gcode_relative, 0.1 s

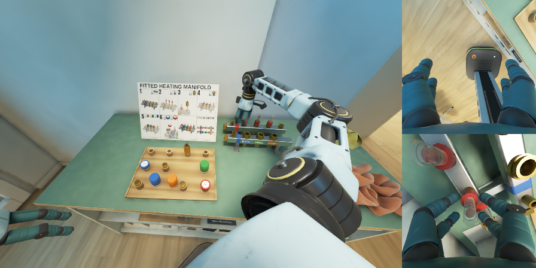R 401 -604 104, -1 1 -100, -24 97 1, 32, tips 19 -24 131, 19 24 131, -19 24 131, -19 -25 131. L 368 183 208, 0 0 -100, 0 -100 0, 112, tips 19 66 131, 19 -66 131, -19 -66 131, -19 66 131. Base. Head -41 44. Camera 115 -56 551, 54 -48 -69, -66 -75 0

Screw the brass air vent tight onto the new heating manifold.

T1 G91 G1 X0.7 Y0.1 Z12.7 A0.0 B0.0 C0.0 S31.9
